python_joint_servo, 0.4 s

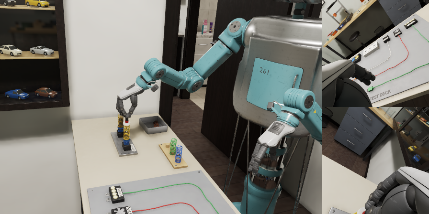R joints 33 23 -12 92 1 -90 45, 559 -364 174, 0 0 -100, 78 -62 0, 0, tips 12 40 123, 22 45 122, 5 57 126. L joints 6 6 -18 132 -6 -96 17, 402 163 173, 0 0 -100, -100 0 0, 96, tips 15 12 123, 21 -106 124, 4 -106 125. Torso joints 366. Base. Camera 1148 506 645, -61 -69 -38, -76 64 6
right.servo_j([0.582, 0.409, -0.201, 1.600, 0.021, -1.563, 0.783])
right.gripper.move(0.000)
right.move_thumb(0.012, 0.040, 0.123)
right.move_index(0.022, 0.045, 0.122)
right.move_middle(0.005, 0.057, 0.126)
left.servo_j([0.111, 0.098, -0.306, 2.299, -0.100, -1.681, 0.295])
left.gripper.move(0.096)
left.move_thumb(0.015, 0.012, 0.123)
left.move_index(0.021, -0.106, 0.124)
left.move_middle(0.004, -0.106, 0.125)
torso.move(0.366)
base.move(0.000, 0.000, 0.000)

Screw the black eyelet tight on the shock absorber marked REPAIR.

right.servo_j([0.734, 0.235, -0.196, 1.353, -0.329, -1.800, 1.222])
right.move_thumb(0.018, 0.070, 0.109)
right.move_index(0.021, 0.041, 0.119)
right.move_middle(0.005, 0.039, 0.115)
left.servo_j([0.112, 0.097, -0.309, 2.300, -0.103, -1.682, 0.295])
